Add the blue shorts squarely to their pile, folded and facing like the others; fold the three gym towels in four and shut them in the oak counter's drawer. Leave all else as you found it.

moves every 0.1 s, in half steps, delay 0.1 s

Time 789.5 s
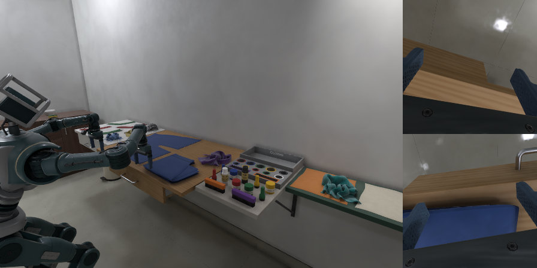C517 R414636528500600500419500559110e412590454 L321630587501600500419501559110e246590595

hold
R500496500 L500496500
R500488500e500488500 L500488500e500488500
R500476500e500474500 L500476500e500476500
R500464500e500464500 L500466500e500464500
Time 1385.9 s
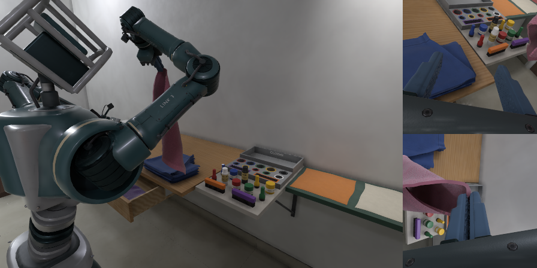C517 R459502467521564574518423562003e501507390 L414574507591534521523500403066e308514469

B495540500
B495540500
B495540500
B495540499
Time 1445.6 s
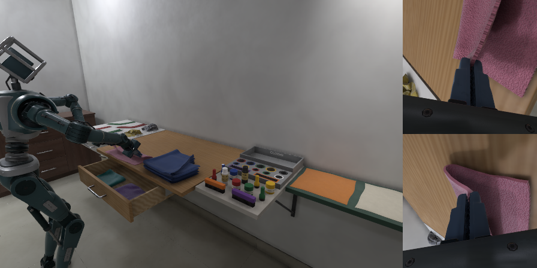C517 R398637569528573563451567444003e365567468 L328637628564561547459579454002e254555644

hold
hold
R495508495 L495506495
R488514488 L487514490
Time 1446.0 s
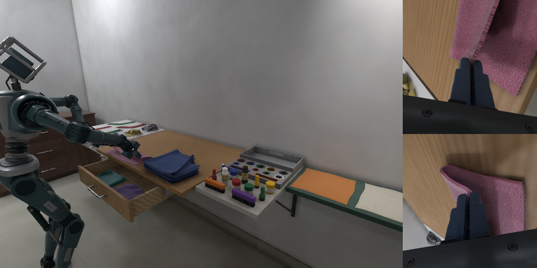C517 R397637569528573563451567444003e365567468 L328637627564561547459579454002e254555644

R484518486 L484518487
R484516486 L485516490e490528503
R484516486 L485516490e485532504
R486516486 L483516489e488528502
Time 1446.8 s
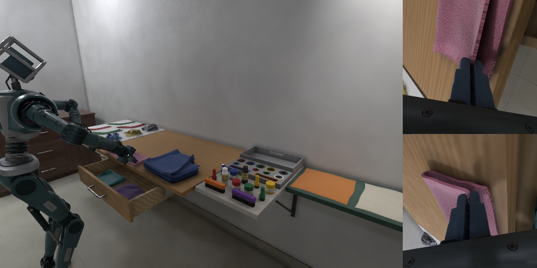C517 R391644563528573563451567444003e363567465 L322644622564561547459579454002e251564645

hold
hold
R500500500500500500505 L500500498500500500510
R500500500502500500509 L500500498500500500511
hold
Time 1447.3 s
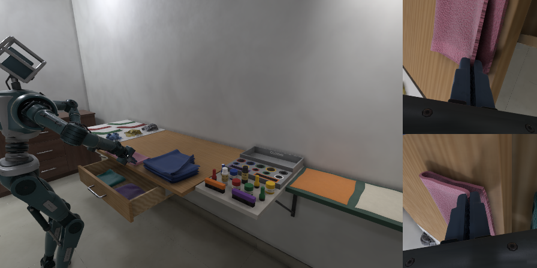C517 R391645562528573563451567444003e363567464 L321644622564561547459579454002e251564645

R500500498500502500506 L500500498500500500507
hold
hold
R500498498 L496504497
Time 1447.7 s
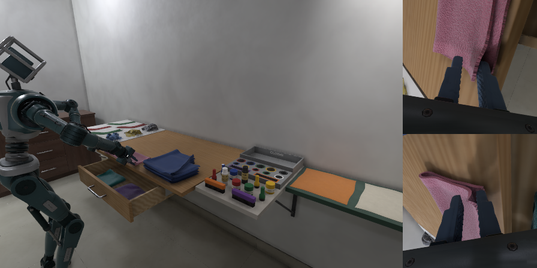C517 R391645562528572563451567445018e363567464 L321644622565560547460579454020e251564645

R499496496 L493500495
R495490491 L489496492
R496486489 L487490492
R494484487 L483484489
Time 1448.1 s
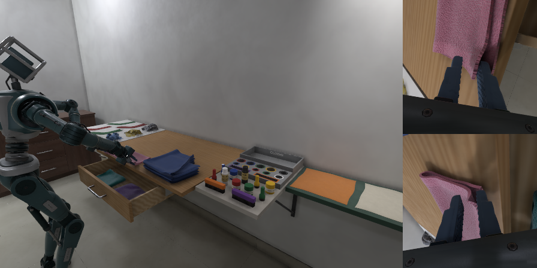C517 R390644561528572563451567445018e363566463 L320643621564561547459579454020e251564645

R492482485500500502500 L482482485
R492480483 L480480485
R492480483 L480480485
R496488489 L487486492
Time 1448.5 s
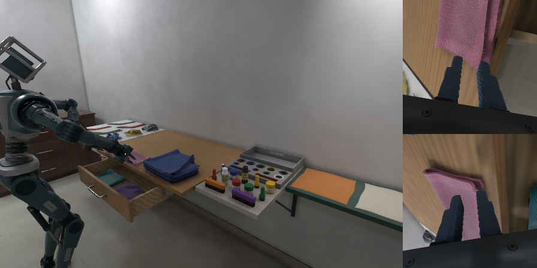C517 R389640558528573563450567445018e361562460 L316640618564561547459579454020e250562646

R499496496 L496496497
hold
hold
R489486517492490497503 L486484512498498498500
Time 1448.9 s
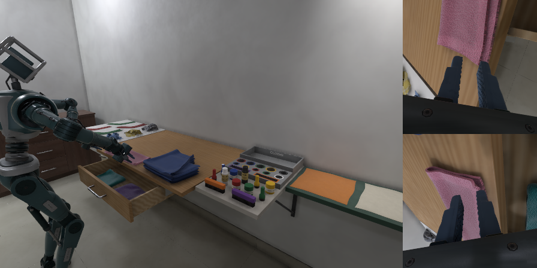C517 R388638557528573563450567445018e361560459 L315638617564561547459579454020e250562646

R477470535487478494504 L472466526496496497500
R468462542485474492500 L469460534495496495500
R470464540483476491500 L469462532495496495503
R470466540483476493500 L469462530497496495500
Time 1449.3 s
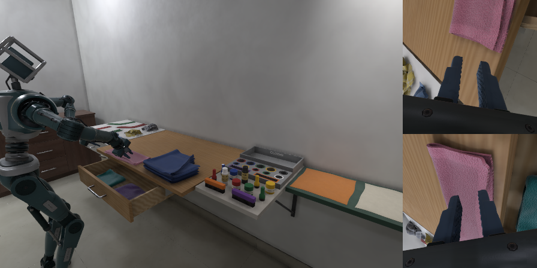C517 R383632563522577560462563432022e362561461 L309631623565560546463578451020e243557650

R470468542485476494504 L471464530497496495500e438476523
R470470542485476492500e520508541 L471466530495496495500e435482519
R470474542485476492500 L471468530495496495500e439480515
R470478540485476494500 L474470528496496497500
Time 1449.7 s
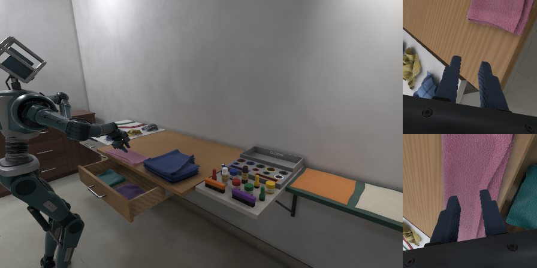C517 R377625572516583553479556420026e366564469 L303624629566560546467578447023e230551654

R468484540483476493504 L474474528496496497500e438488507
R468488542483476493500 L474476528497496495500e432494506
R467494544485476494500 L474478528495496495503
R468498542485476492500 L476480529496496497500
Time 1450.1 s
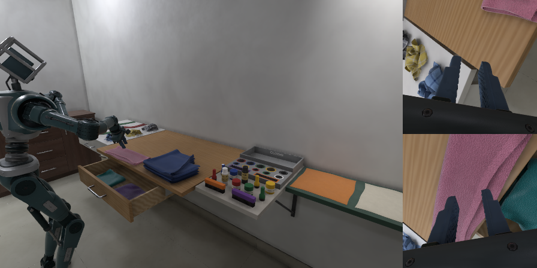C517 R370622581511589545497546411030e370567480 L297618636566559547470577444023e217548656

R468500542485478492500 L476482527498498498500e440496497
R468500542487480494500 L476484527498498498500
R465502543487480494503 L476484527496498497500
R466504541487478494500 L478484525498498498500
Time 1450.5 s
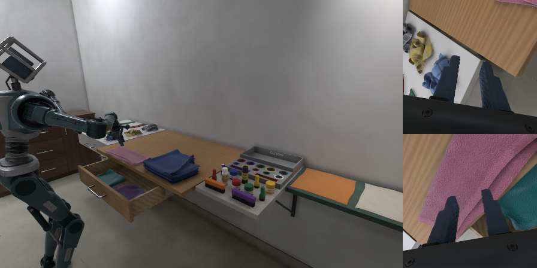C517 R363622590509592537514536408030e372569495 L292614642566559547473577442026e204546656

R465502543487478494500 L478484525498498498500
R465500543485478494500 L476486527498498498500e443504486
R465500543485478494500 L476486527496498497500e436510482
R465502543487480494500 L478486525e446506482
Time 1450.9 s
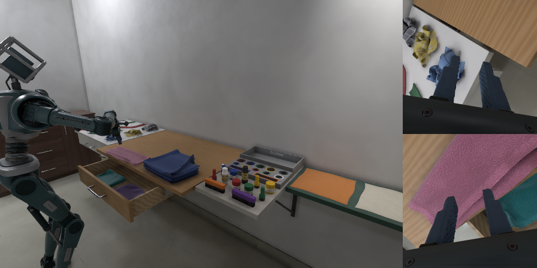C517 R355622600508596528531524408033e372570511 L287610647566558547475576440026e192545654

R463504543487480494500 L480486523498498498500
R463504543487478494500 L480486525498498498500
R463502545487478494503 L478490525498498498500
R463502545487478494500 L478490525498498498500
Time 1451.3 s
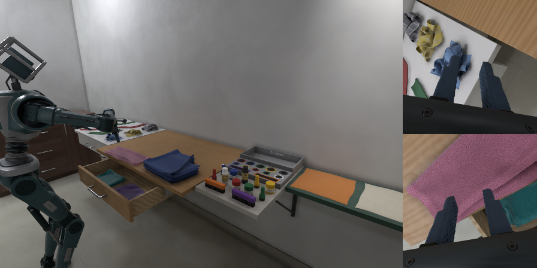C517 R348623609509598519547513413035e369570526 L282607653567558546477576439026e181546650

R463504545487478492500 L478490523496498497503
R463504545485478492500 L480490523
R463504545485480494500 L480492523498498498500e467514479
R463504547487480494500 L482494524498498498500e471514480
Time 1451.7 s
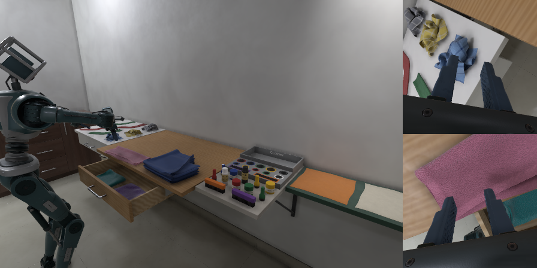C517 R340624619511599510561501421036e362569542 L278605658567558546479575437029e172546645

R461506547487478494503 L483496522498498498500
R461508547487478494500 L483498522498498498500
R463506543489480494500 L483498520498498498500
R476504525493488495500 L490498511
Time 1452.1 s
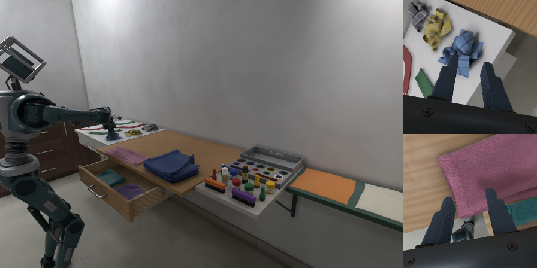C517 R331625629515599501573490432039e350567557 L274605663567557547481574436029e166549641

hold
R502500500 L500500500
hold
hold
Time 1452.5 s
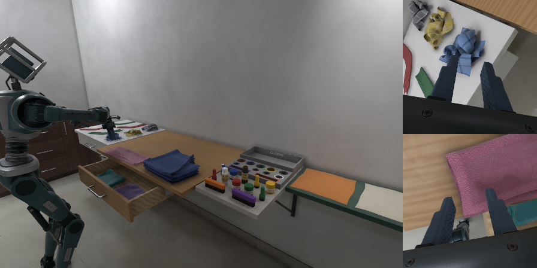C517 R329626631516599500575487435039e345566561 L273604664567557547481574436029e164549640

hold
R500500500
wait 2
R498516500
R498532500500500502500
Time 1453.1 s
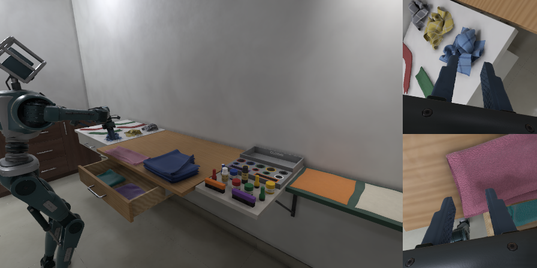C517 R329626631516599500575488435039e346566561 L273604664567557547481574436029e164549640

R498540500498500502500
R498540500498500502500
R496540501
R496538499
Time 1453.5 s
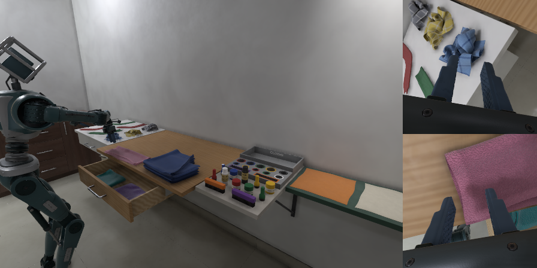C517 R329635631515599498575488435039e344570561 L273604664567557547481574436029e164549640

R496536499500500502500
R498538500498500502500
R498538500
R496536499
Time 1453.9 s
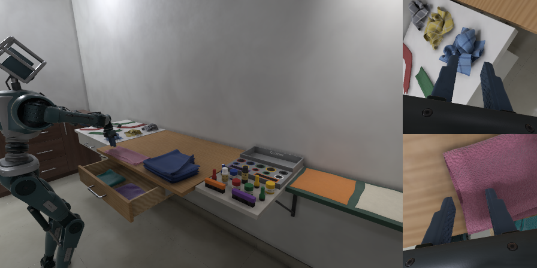C517 R328643631514599498575488435039e341574562 L273604664567557547481574436029e164549640

R498522500500500502500
hold
hold
hold
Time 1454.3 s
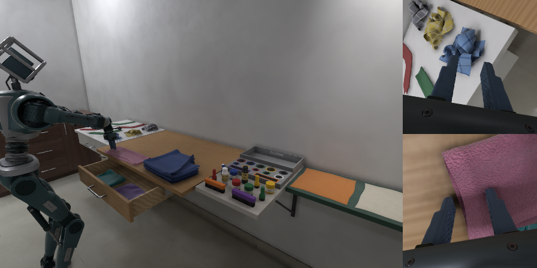C517 R328647631513599497575488435039e340576562 L273604664567557547481574436029e164549640

R500500500
R500502500
R500506500
R500506500
R500504500500500498500
R500504500
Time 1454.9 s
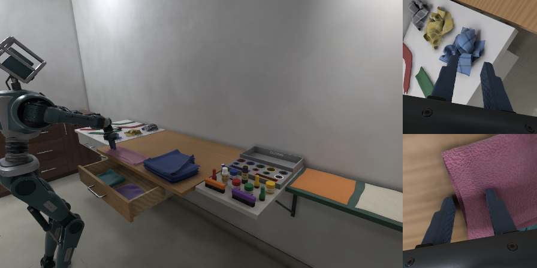C517 R328648631513599497575488435039e339577562 L273604664567557547481574436029e164549640

R500506500
R500506500
R500506500500502500500
R500500500500500500500
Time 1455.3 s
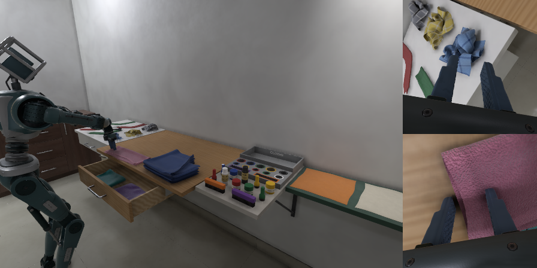C517 R328648631514599497575488435039e339577562 L273604664567557547481574436029e164549640

hold
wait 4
R500500500500502500495
R500502500
R500504500
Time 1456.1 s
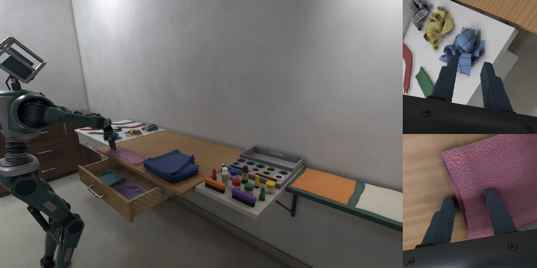C517 R328648631514599497574488434039e339577562 L273604664567557547481574436029e164549640

hold
R500504500
hold
R500506500
hold
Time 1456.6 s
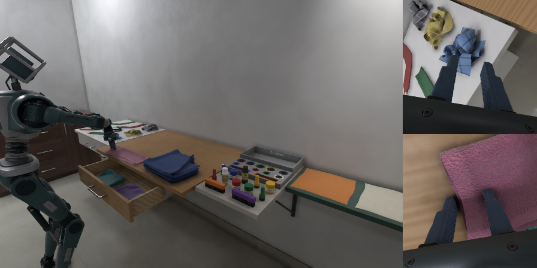C517 R328649631514599497574487434034e339577562 L273604664567557547481574436029e164549640

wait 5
R500504500
hold
hold
R500506500
hold
hold
hold
R500504500
hold
R500506500
hold
hold
hold
hold
R500504500
hold
R500506500
hold
hold
hold
hold
R500504500
hold
R500506500
hold
hold
hold
hold
R500504500
hold
R500506500
hold
